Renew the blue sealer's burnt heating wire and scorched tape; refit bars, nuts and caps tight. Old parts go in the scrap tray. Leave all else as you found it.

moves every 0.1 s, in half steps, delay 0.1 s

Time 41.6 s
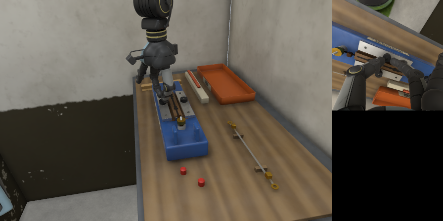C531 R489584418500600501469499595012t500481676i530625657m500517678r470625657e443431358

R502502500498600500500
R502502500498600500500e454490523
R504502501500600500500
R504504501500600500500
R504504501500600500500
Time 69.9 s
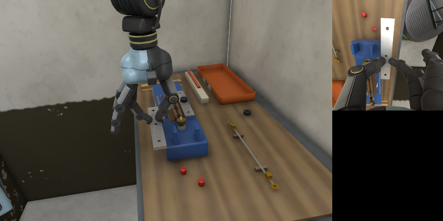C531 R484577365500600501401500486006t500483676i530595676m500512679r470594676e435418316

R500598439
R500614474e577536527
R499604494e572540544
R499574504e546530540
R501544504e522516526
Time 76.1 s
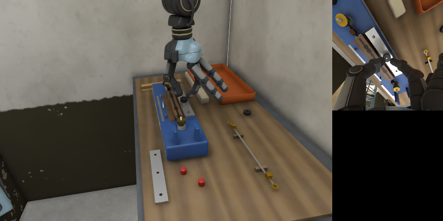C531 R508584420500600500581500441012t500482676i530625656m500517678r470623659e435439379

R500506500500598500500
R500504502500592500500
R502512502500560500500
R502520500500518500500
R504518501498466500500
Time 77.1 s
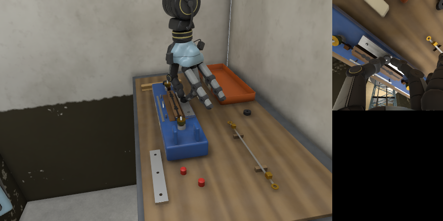C531 R508586420500600501581500442012t500482675i530625656m500517678r470623659e438439377

R502510502498396500500
R502510500498396500500
R502510500498396500500t500498502
R502510500500396500500
R502510502500396500500
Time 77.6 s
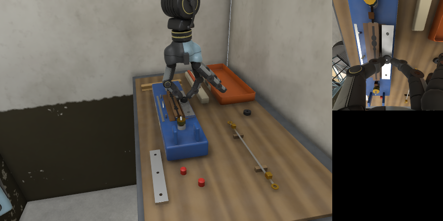C531 R508586421500600500595500531012t500482676i530625656m500517678r470623659e445438369

R502512502500396500500
R502512502498396500500
R502512500500396500500
R502512502500396500500
R502512502500396500500t500497501
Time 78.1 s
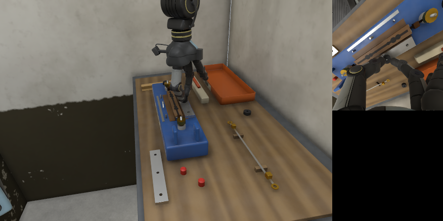C531 R507586421500600500531500595012t500482676i530625656m500517678r470623659e454438360

R500512502500396500500
R500512502500396500500
R500512500500396500500
R502512502502396500500
R502512502502394500500
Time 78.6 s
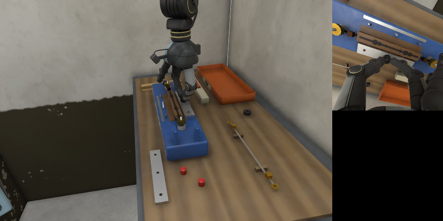C531 R507586421500600499441501581012t500482676i530625656m500517678r470623659e461440352

R502512500500394500500
R500512500500396502500
R502512502500396502500m500499499
R502512502502396502500t500497502
R502512502502398502500
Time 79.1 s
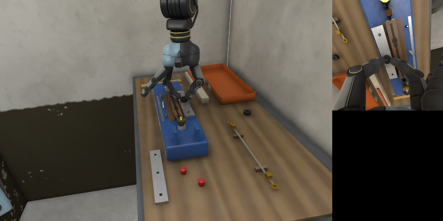C531 R507586420500600499400500500012t500482675i530625656m500517678r470623659e470444342

R502512502500400500500t500496502
R502508502500412500500
R500500502500448502500m500499500
R502494502500480502500
hold
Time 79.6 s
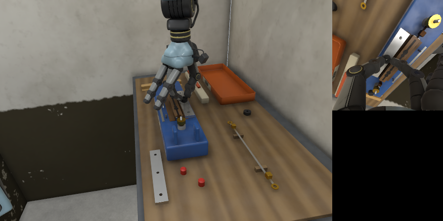C531 R507585420500600500423500437013t500480677i530625656m500516678r470623659e476447336

Rt500501500
Rt500502499m500501500
Rt500503499
Rt500502499
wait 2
R504502503
hold
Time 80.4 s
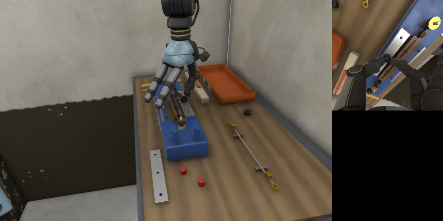C531 R507584420500600500423500436013t500481676i530625656m500517678r470623659e476447335

hold
hold
R500504502500542500500
R499504504500582500500
R499502506500598500500
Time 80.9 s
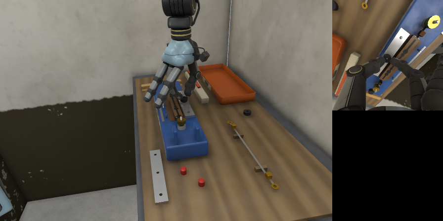C531 R507585420500600500412500453013t500481676i530625656m500517678r470623659e473445338

R501504504500600500500
R502504502500600500500
R501502504500600500500
R502502502500600500500
R504502503500598500500
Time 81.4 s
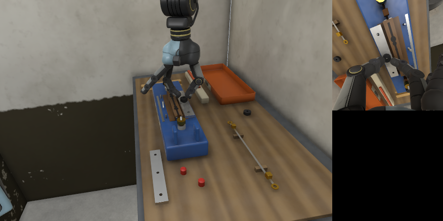C531 R507584421500600500409500542013t500481676i530625656m500517678r470623659e464440347

R504504503500598500500
R503504505500600500500
R504502503500600502500
R504502503500598502500
R504504501500598500500
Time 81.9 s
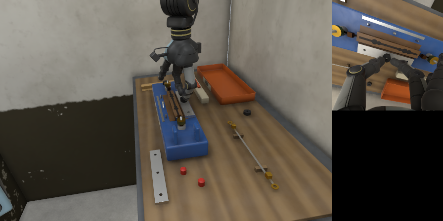C531 R507584421500600500479500598013t500481676i530625656m500517678r470623659e456438356

R502504502498598500500
R502502502500600500500
R504504501500600500500
R504504499500598500500
R502502500500598500500
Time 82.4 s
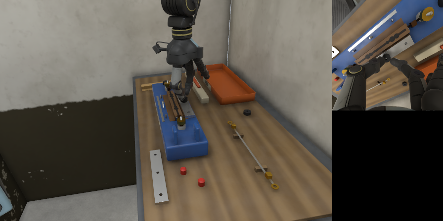C531 R508584421500600500565500576013t500481676i530625656m500517678r470623659e448437364

R502502500500600500500
R502502500500600500500
R502504500500598500500
R500504500500598500500
R500504498500598500500
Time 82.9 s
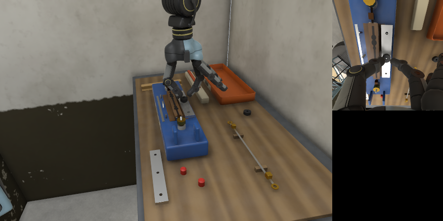C531 R508584420500600501600500494013t500481676i530625656m500517678r470623659e441438372

R500504500500598500500
R500504500498600500500
R500504500498600500500
R500504502500598500500
R500502500500598500500
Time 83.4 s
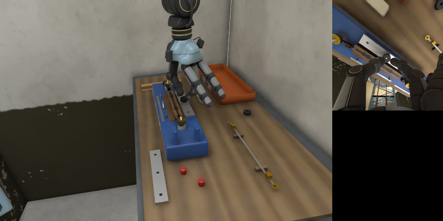C531 R507584420500600500555500417013t500481676i530625656m500517678r470623659e432440381

R500502500500600500500
R500504502500600500500
R499504504500598500500
R502504502500598500500
R502504502500598500500
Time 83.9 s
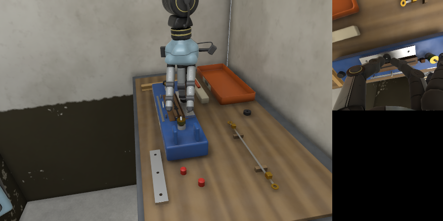C531 R507584420500600500467500406013t500481676i530625656m500517678r470623659e424444391

R500508502500580500500
R500516502498542500500
R502520502498494500500
R504514503500444500500
R502508500500410500500
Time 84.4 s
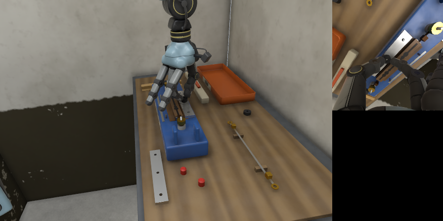C531 R507586420500600500435500424012t500482675i530625656m500517678r470623659e423446394

R502508500500398502500m500499500
R502508502498396502500
R502508500498398500500
R502508500500398500500t500499501
R502508500500398502500
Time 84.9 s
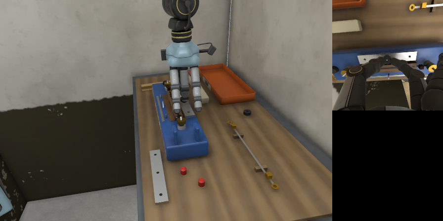C531 R508586420501600500520500402012t500482675i530625656m500517678r470623659e431441384

R502508500498398502500
R502508502498398500500t500499501
R502510502500398500500
R502510500500398500500
R502508500498396500500
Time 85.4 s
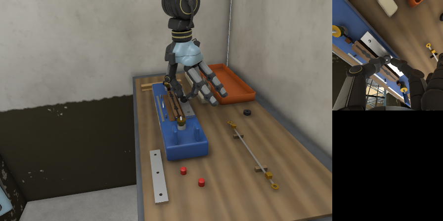C531 R508586420500600501590500456012t500482676i530625656m500517678r470623659e440439375

R502510500498396500500
R502510502498398500500
R502510500500398500500
R502510500500398500500
R502510500500398500500
